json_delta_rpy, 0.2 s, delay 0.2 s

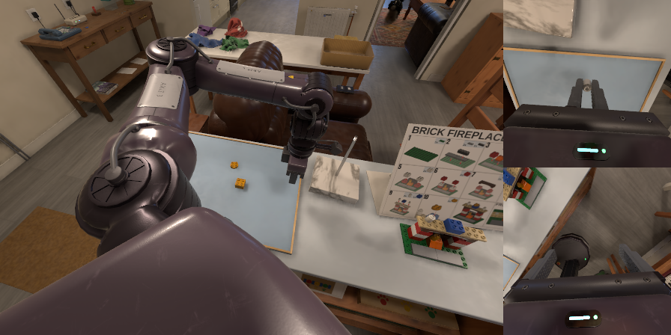R 471 -302 352, 3 -2 -100, -10 -100 1, 110. L 432 300 115, 0 1 -100, -78 -62 0, 14. Base. Head 54 50. Camera 101 63 635, 37 51 -77, 81 -59 0

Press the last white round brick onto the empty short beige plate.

{"right": {"position": {"x": -0.1, "y": -0.4, "z": -0.1}}, "left": {"position": {"x": 23.2, "y": -40.6, "z": 9.8}, "rotation": {"roll": -0.4, "pitch": 0.0, "yaw": -0.5}, "grip": 0.00}}
